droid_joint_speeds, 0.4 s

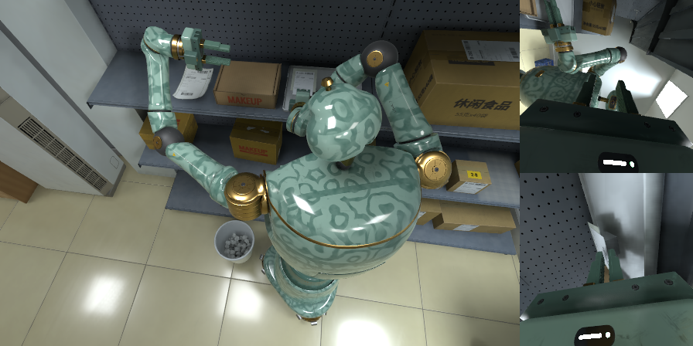R joints 130 -11 -129 113 94 -111 -89, 496 -25 1144, 90 -29 -32, -31 11 -95, 9. L joints 85 46 -37 70 -72 123 -5, 455 237 1393, -29 -95 -13, -4 -12 99, 37. Torso joints 386. Base. Camera -256 217 1932, 49 -3 -87, -15 -99 -5

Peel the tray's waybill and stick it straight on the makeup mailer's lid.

[-0.02, 0.20, 0.20, 0.01, 0.04, -0.19, -0.14, 1.00, 0.00, 0.00, 0.00, 0.00, 0.00, 0.00, 0.00, 0.66, 0.000, 0.000, 0.000, 0.000]
